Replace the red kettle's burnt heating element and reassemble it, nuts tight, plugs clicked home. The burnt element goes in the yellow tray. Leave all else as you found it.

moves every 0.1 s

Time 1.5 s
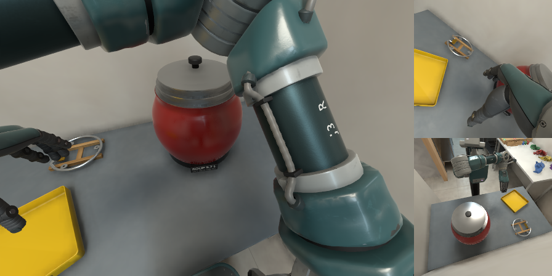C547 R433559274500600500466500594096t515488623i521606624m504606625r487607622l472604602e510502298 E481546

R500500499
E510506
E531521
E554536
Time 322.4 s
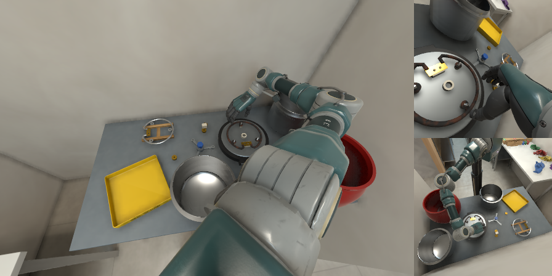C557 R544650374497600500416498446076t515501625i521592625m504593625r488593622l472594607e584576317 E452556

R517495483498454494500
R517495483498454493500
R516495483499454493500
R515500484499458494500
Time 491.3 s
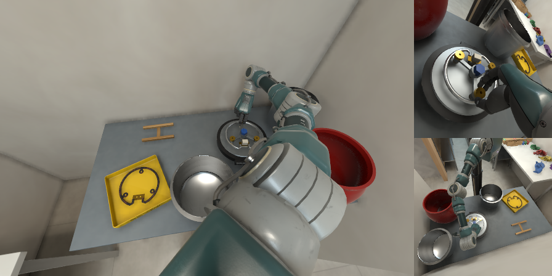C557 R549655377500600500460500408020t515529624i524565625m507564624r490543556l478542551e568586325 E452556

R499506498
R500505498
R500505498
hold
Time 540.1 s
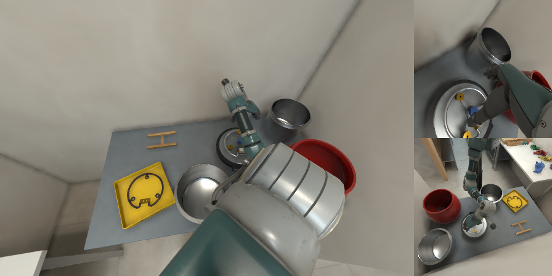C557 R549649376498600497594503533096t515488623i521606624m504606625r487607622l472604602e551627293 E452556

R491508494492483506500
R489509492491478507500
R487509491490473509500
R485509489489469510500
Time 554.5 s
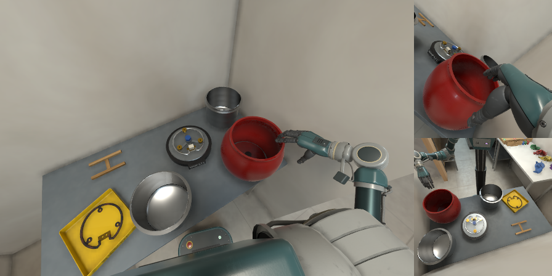C557 R583634320476594524434466567096t515488623i521605624m504606625r487607622l472604602e589621221 E488556

R496513503t500514502i500486502m500491500r500491500l501493504
R495517504500498500500t500515501i500486501m500488500r500489500l500492504
R495517504t500511500i500490500m500488500r500489500
R497517504500498500500t500509500i500491500m500488500r500489500l500493503
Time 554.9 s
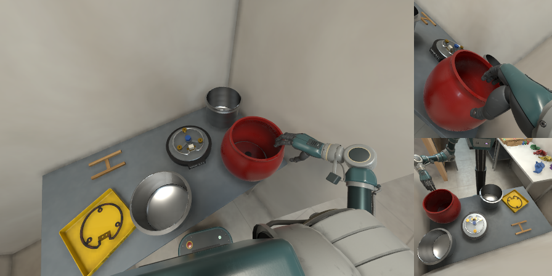C557 R582641321476594524433466566070t515505625i521589626m504592625r487593622l472594608e588622222 E488556

R497518503t500505500i500491500m500488500r500489500l500492502
R498519501t500505500i500498500m500494500r500490500
R498520500i500498500m500495500r500495500l500496500
R499520499t500503500i500498500m500497500r500497500l500501499
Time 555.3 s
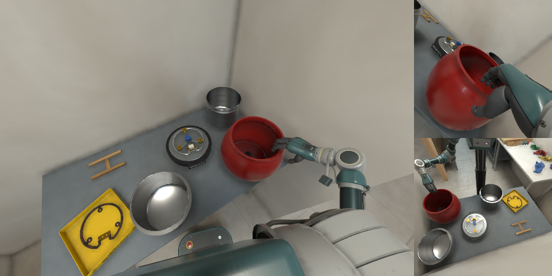C557 R581649322475594523432466565057t515511625i521583626m504582626r487582622l473583611e586624223 E488556

R499520500t500499500i500501500m500499500l499502498
R499519500t501512499i500495499m500496499l499500498
R499516499t500501500i500499500m500499500l499504499
R499509499t500510499i500494500m500497500l500500499
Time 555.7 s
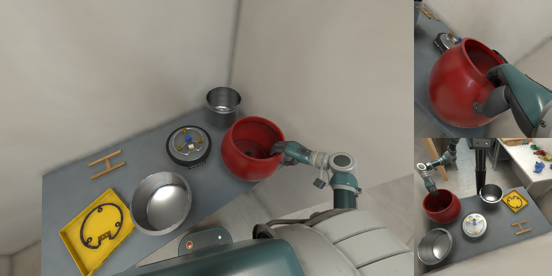C557 R581656322475594523432466565048t516517624i521580626m504579625r487581622l472585610e583625223 E488556

Rt499496500i500501500m500501500
Rt500497500l500499499
Rt500501500i500496500m500497500r500497500l500499500
Rm500495500r500495500l500494500
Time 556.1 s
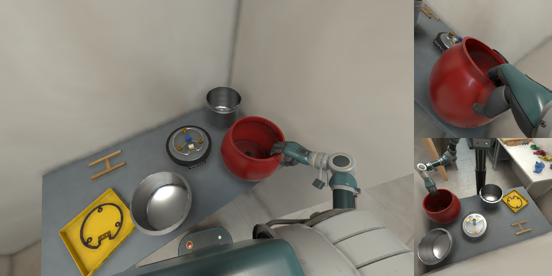C557 R581657322475594523432466565046t515517624i521577626m504578625r487580622l473583609e583625223 E488556

Ri500495500r500495500
Rt500504500i500494500m500495500r500495500l500495500
Rt500504500i500494500m500495500r500495500l500502500
Ri500494500m500495500r500495500
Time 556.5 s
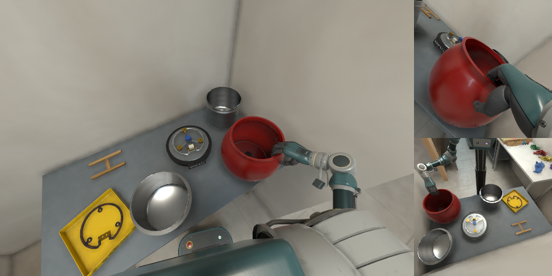C557 R581657322475594523432466565034t515521624i521569626m504571625r487573622l473580609e583625223 E488556

Rt500504500i500494500m500495500r500494500l500502500
Rt500504500i500494500m500495500r500494500
Rt500504500i500493500m500495500r500494500
Rt500504500i500499499m500495500r500494500
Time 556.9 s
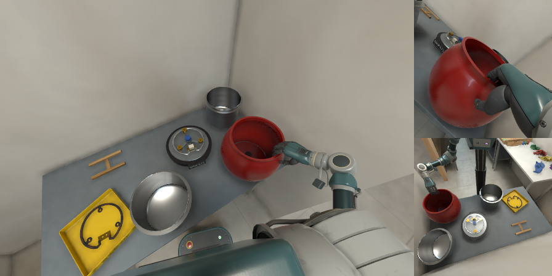C557 R581657322475594523432466565025t515525624i521564626m504566625r488567622l473581609e583625223 E488556

Rt500504500i500500499m500495500r500494500
Rt500504500m500495500r500494500
Rt500499500m500495500r500494500
Rm500495500r500499500
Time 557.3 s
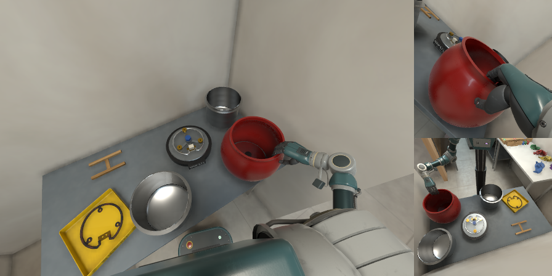C557 R581657322475594523432466565020t515528625i521565625m504560625r487561622l473581609e583625223 E488556

Rm500495500r500500499
Ri500501500m500495500
Rm500495500
Rt500509498i500496499m500498499r500499500l500499500
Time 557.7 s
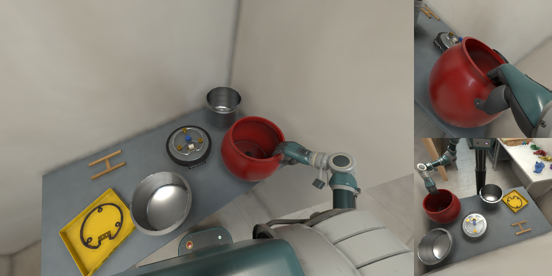C557 R581657322475594523432466565019t515526624i521565625m504555626r487561622l473581609e583625223 E488556

Rt502528490i500486496m500493496r501496499l500498500
Rt505542479i499478491m501489493r501494498l500496500
R499499499t506543475i499478490m501487492r501492497l500496500
R500494499502500502500t506542476m501487493l500495500
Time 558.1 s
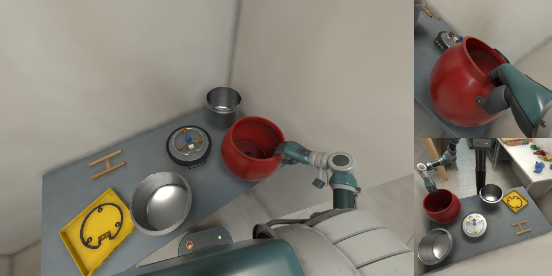C557 R581657322476595522431467565008t515533623i520559623m505553624r488559621l473578609e584625223 E488556

R500489498504500504500t507541477i500481493m500488494l500495500
R500483499505500505500
R499478499l500496500
R499477499505501504500
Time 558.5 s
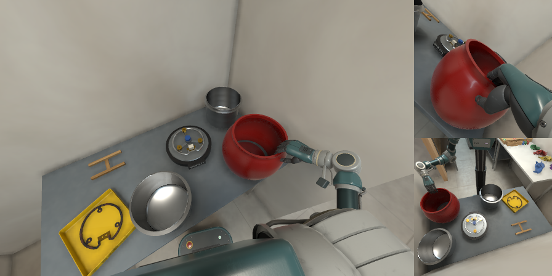C557 R581652321475594523432466565008t517533623i520559623m503551623r488556620l473573609e584624222 E488556

R499476498506501504500t505542476i500479491m502490495l500497500
R499483498
R499490499m502491496l500497500
hold
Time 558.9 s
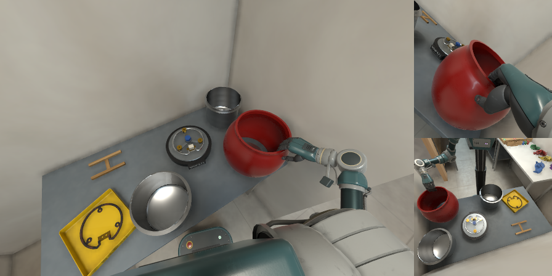C557 R581648321474593524433464565007t518533623i516559623m503551624r488555620l473570609e585624221 E488556

hold
R499495499505499504500t502542475r500498500l500498500
R499495498506499504500
R496493497507500503500
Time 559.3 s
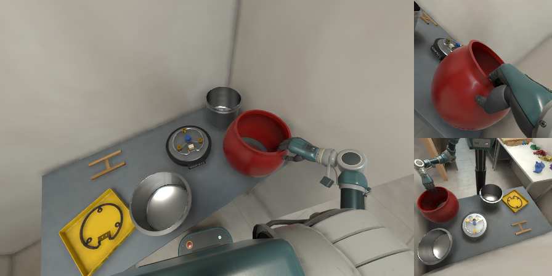C557 R581648322473593525432463564007t517533623i516559623m503551624r488555621l473568609e585624221 E488556

R490488494507500501500t502542476r500496499l500498500
R487482492507500500500
R486476491508500499500
R487471493
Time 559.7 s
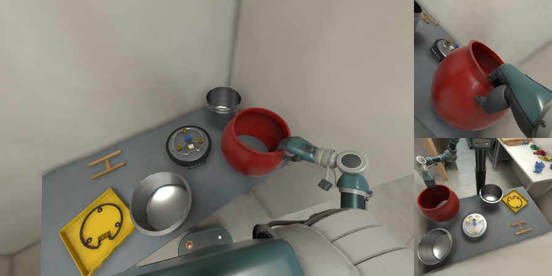C557 R577641319478593530431463562007t517533623i516559623m503551624r487555621l472567609e583624218 E488556

R486464496505499502500t501542476i503479491r501495498l500498500
R479464498504497503500
R465469498505496503500i500481492e500500507
R454474498505495503500t499544475i493487495m502493496e496503509
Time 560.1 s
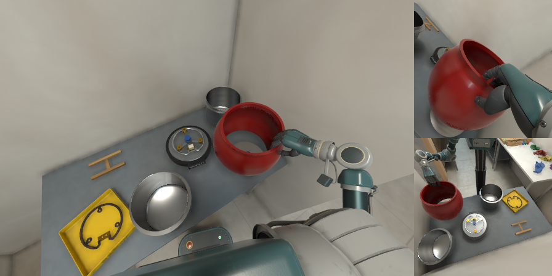C557 R566629319477593529428464559008t517531623i526556622m503550624r488555621l473570609e585623218 E488556

R450474497504495503500t501545475i493490497m502494497r500496498e495505512
R451475499504495503500i495487495m501493496r500494497e495505517
R451478502505495504500i497482493r501493497l502495499e494505521
R450481506505494504500i498480491e493506526
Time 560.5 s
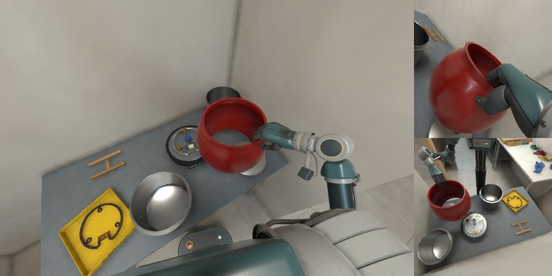C557 R547621320475593527424464554009t515532623i520560624m504552624r487556622l472568609e586624224 E488556

R450483508505495504500e491506531
R452487512504495504500e489506535
R454490516504495504500e486506536
R456494519505495504500i502481492r501492496l501498500e483505537
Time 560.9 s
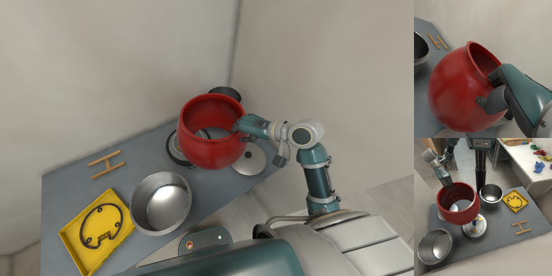C557 R528618326473593525420464548009t514532623i518558623m504552624r487556622l473568609e585626239 E488556

R458496521505496504500e479505536
R459498523505496504500e475505535
R459499524504496504500e473504534
R460500524504496504500e472502532
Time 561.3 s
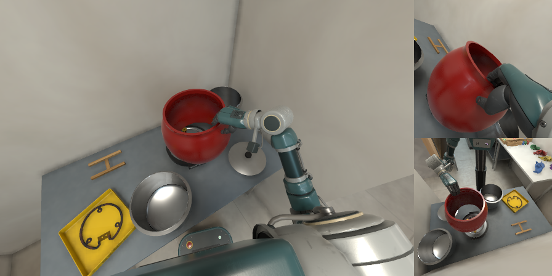C557 R511619335472593523417465543008t514532623i518558623m504552624r487556622l473568609e577628255 E488556

R463499522504496504500e473501528
R469498518505497505500e476500522
R476498513505498505500t504543476m501493496l500497500e481500515
R485497508e487500508
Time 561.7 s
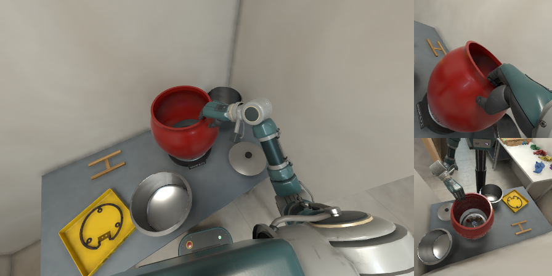C557 R500620343471593523415464539008t514532623i518558623m504552624r487556622l472568609e569628265 E488556

Re492500504
R498496499
hold
R499496498503500505500
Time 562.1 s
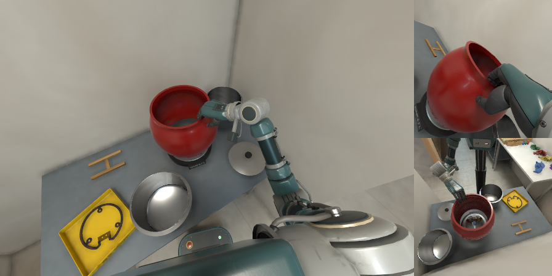C557 R499620343471593523415464539009t514532623i518558623m504552624r487556622l472568609e568629266 E488556

Ri502482493m500493497r501491496l499496499
hold
R500499498
R503506498503500505500i499484494
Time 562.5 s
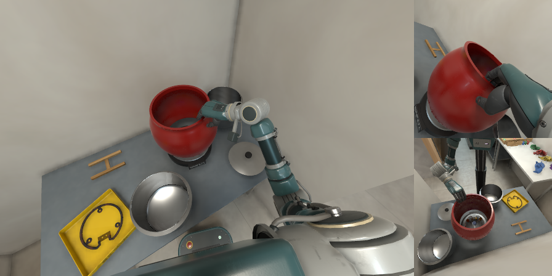C557 R499621343470593523416463539009t514531623i522558623m504552625r487556622l472568609e568629265 E488556

R504513497503500506500
R503518497
R501520498503500505500i500482493r502491496e497503486
R499522498e496503487
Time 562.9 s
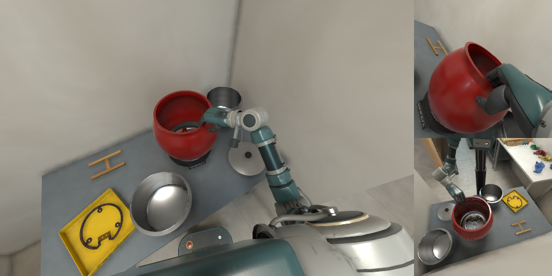C557 R501630344468592522417462540009t514531623i522559624m504552625r487556622l472567609e569630260 E488556

R499523498e496503487
R499521497t504543476i498484493m501494497e496503488
R499516497e495502492
R499510498504500504500e497501495
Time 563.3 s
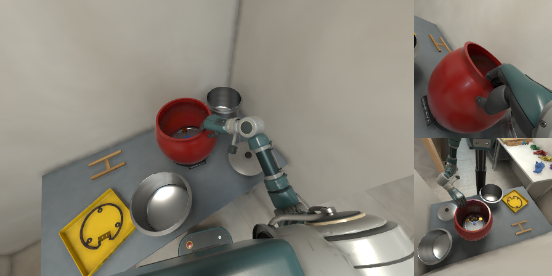C557 R500640343468592522416462539009t515532623i522559623m504552625r488556622l473568609e568632256 E488556

R499507498e498501495
R500506498e498501496
R500503497e497501497
R499501497e498500498
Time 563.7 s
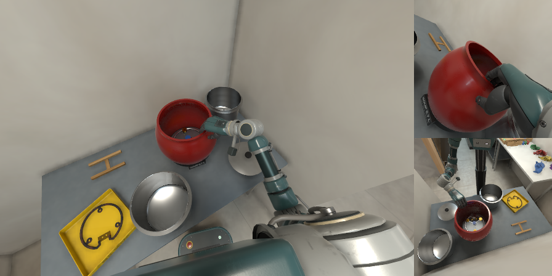C557 R501642344467592523417461539008t515532623i521559623m504552625r488556622l472567609e567632255 E488556

Re498500499
hold
hold
R498504497500499499500t501523491i499491497m500497498r500495498l500498500
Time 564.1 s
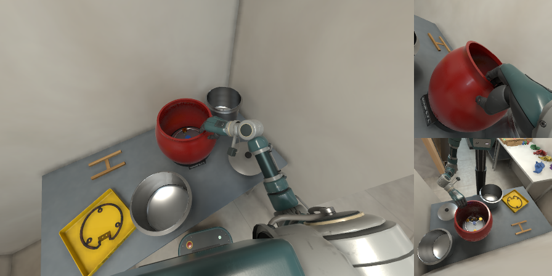C557 R501642344467592523417460540008t515532623i521559623m504552625r488556622l472567609e567632254 E488556

Rt500499500i500499500m500499500r500499500l500501500
R499503498i500501500m500501500r500501500
Rt499498500i501500500m500501500r500502500l500502500
Rt499499500i501500500m500502500r500503500l500503500
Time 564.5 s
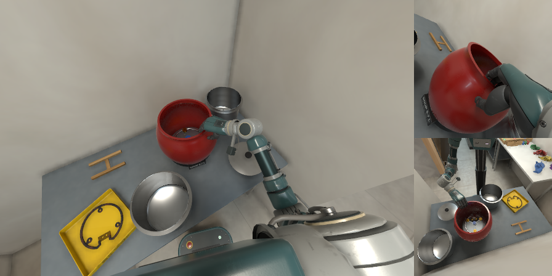C557 R500643344468592522416462539014t516530623i521563624m504554625r487558622l472569609e567632256 E488556

Rt499498500i500500499m500503500r500503500l500503500
Rt499492501i500508501m500512500r500509500l500508500
Rt498485501i500518501m500519500r501513500l500510500
Rt499482501i499525500m500522500r500516500l500514500
